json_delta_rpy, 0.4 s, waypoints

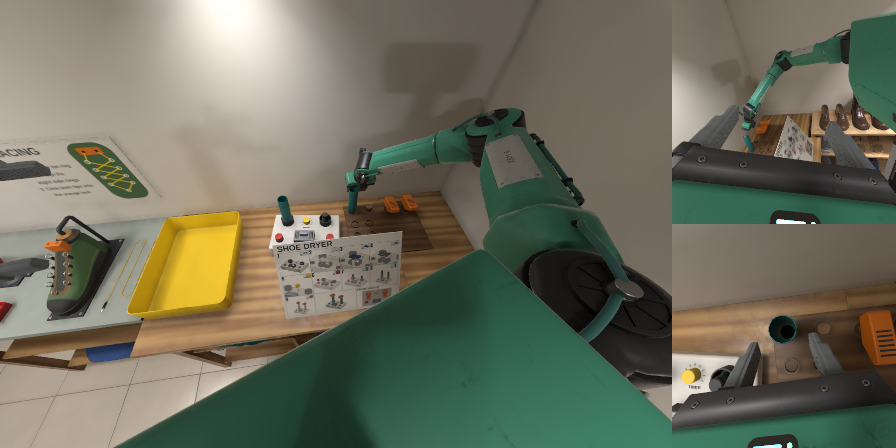R 719 -437 192, 43 -12 -90, -28 -96 -1, 61. L 430 203 662, -10 -99 -11, -92 13 -37, 110. Base. Head -27 52. Camera 123 -34 859, 55 -28 -79, -46 -89 0

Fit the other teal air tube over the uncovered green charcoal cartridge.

{"right": {"position": {"x": 28.6, "y": -7.4, "z": -60.0}, "rotation": {"roll": -0.4, "pitch": 0.3, "yaw": -0.5}}, "left": {"position": {"x": 0.0, "y": 0.1, "z": 0.0}, "rotation": {"roll": 0.0, "pitch": -0.1, "yaw": 0.0}}, "base": {"forward": 0.1, "left": 0.1, "turn_left": 0.0}}
